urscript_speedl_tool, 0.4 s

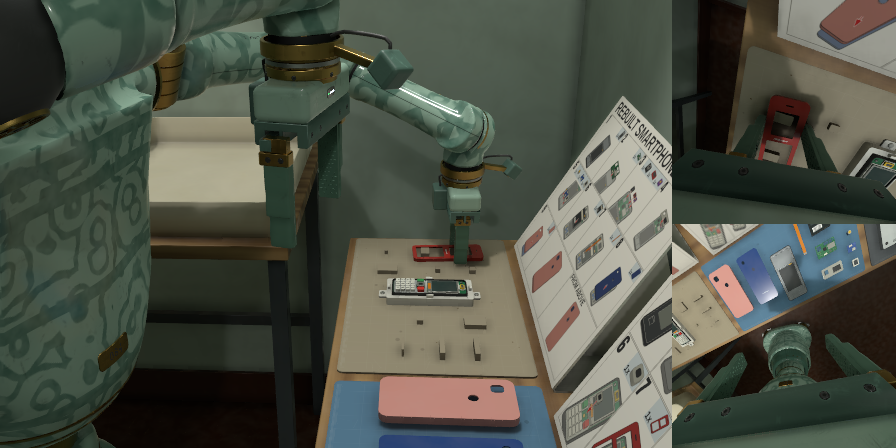R -31 266 669, 0 100 0, -32 0 -95, 110. L 190 560 1209, 0 100 7, -1 7 -100, 50. Base. Camera 575, -1 39 92, 100 2 0

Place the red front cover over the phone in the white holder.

speedl(in_tool([0.000, 0.000, 0.000, 0.00, 0.00, 0.00]), a=5) # right
rq_move(0) # right
speedl(in_tool([-0.020, 0.059, -0.082, -0.04, 0.00, 0.03]), a=5) # left
rq_move(142) # left
set_base([0.000, 0.000, 0.000])
